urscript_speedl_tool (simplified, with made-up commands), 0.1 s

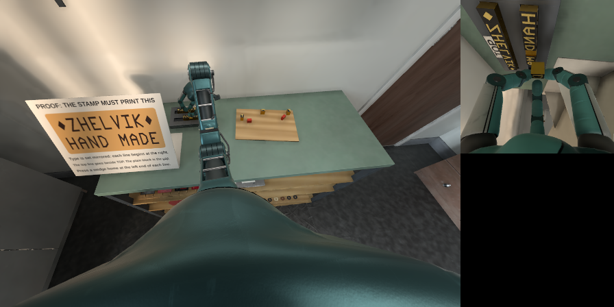R -193 502 523, -51 86 -1, -31 -20 -93, 14, tips 0 -18 152, 18 10 152, -6 3 147. Base. Camera 599, 0 86 51, 100 0 0

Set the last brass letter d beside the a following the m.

speedl(in_tool([-0.115, 0.019, 0.108, 0.11, 0.01, 0.06]), a=5)
rq_move(255)
set_thumb([0.000, 0.000, 0.000])
set_index([-0.010, 0.000, -0.010])
set_middle([0.000, 0.000, 0.000])
set_base([0.000, 0.000, 0.00])
